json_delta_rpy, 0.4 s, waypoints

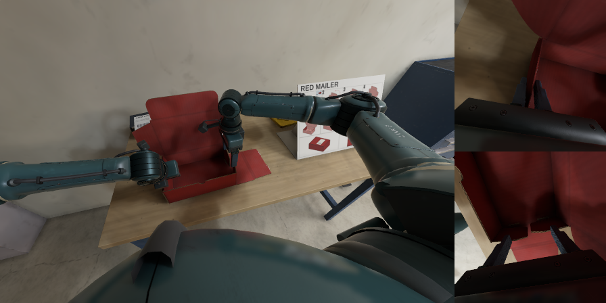R 466 -159 82, 1 0 -100, 100 -1 1, 81. L 471 79 46, 50 -1 -87, 0 -100 1, 16. Base. Head -19 46. Camera 103 -26 499, 66 -23 -72, -32 -95 0

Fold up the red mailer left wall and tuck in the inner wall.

{"right": {"position": {"x": -0.4, "y": -0.6, "z": -8.3}, "rotation": {"roll": -0.1, "pitch": 0.7, "yaw": 0.4}, "grip": 0.74}, "left": {"position": {"x": 5.2, "y": 0.8, "z": -18.8}, "rotation": {"roll": 0.5, "pitch": -4.5, "yaw": 0.3}, "grip": 0.08}, "base": {"forward": -0.1, "left": 0.0, "turn_left": 0.0}}
